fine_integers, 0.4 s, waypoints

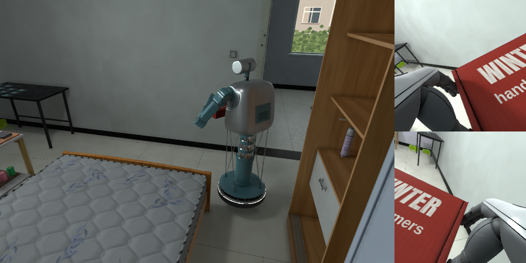R 415 -132 232, 1 34 -94, 100 -2 0, 76, tips 11 3 125, 17 93 125, 4 95 126. L 407 115 231, 4 -30 -95, -99 -10 -1, 77, tips 11 -3 124, 17 -93 126, 4 -95 125. Base. Camera -1394 1529 1118, 74 -52 -44, -57 -82 1
41540,-13194,23245,-20534,-20199,-3629,7591,1106,302,12488,1740,9257,12529,386,9529,12560,40668,11536,23093,21698,-19550,3412,7670,1083,-265,12427,1750,-9333,12590,431,-9536,12515,0,0,0

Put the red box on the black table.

41610,-12778,23202,-20331,-20258,-3685,8116,1523,-64,12442,2099,9458,12529,391,9509,12561,40779,11035,23120,21512,-19608,3462,8091,1501,78,12458,2106,-9496,12581,435,-9550,12516,7332,-1054,505
